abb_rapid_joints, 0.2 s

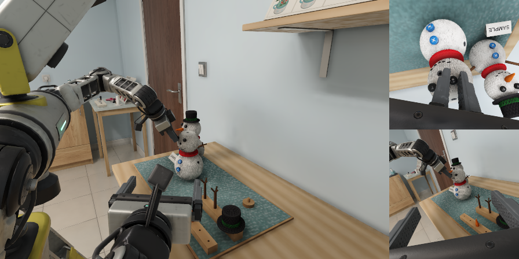R joints -19 24 37 143 -67 76 -41, 285 -179 270, 41 91 -7, 91 -41 -5, 110. L joints 110 62 -110 131 -118 83 -119, 435 264 193, 50 21 -84, 11 95 30, 13. Torso joints 386. Base. Camera 205 -544 498, 35 89 -31, 93 -37 -2
T_ROB_R: MoveAbsJ [-19.1,23.8,36.9,143.4,-66.8,75.5,-41.3], vmax, fine, tool0;
T_ROB_R: g_MoveTo 110.0;
T_ROB_L: MoveAbsJ [109.9,61.7,-110.2,130.8,-118.0,83.1,-119.4], vmax, fine, tool0;
T_ROB_L: g_MoveTo 13.1;
Set_torso [385.5];
Set_base [0.0,0.0,0.0];

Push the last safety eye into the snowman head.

T_ROB_R: MoveAbsJ [-19.0,23.8,36.8,143.4,-66.8,75.5,-41.3], vmax, fine, tool0;
T_ROB_L: MoveAbsJ [109.5,61.3,-110.2,129.9,-118.2,82.6,-119.7], vmax, fine, tool0;
T_ROB_L: g_MoveTo 0.1;
Set_base [0.1,0.0,0.0];
